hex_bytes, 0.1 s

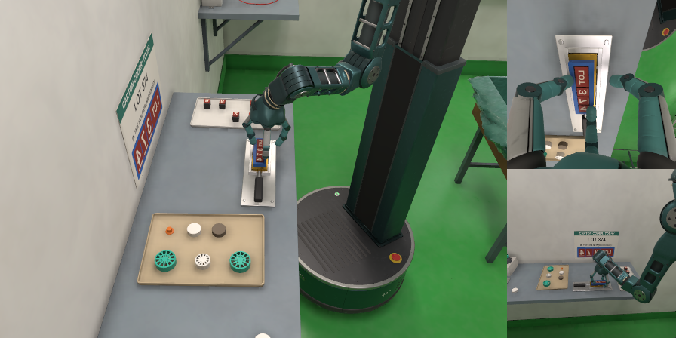R 35 805 927, -4 100 -2, 84 2 -54, 63, tips 0 -40 152, 35 20 152, -34 19 150. Base. Camera 857, 0 70 72, 100 0 0

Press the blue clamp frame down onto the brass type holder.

8038027F983882280C8D0800800800800800800800800800800800800
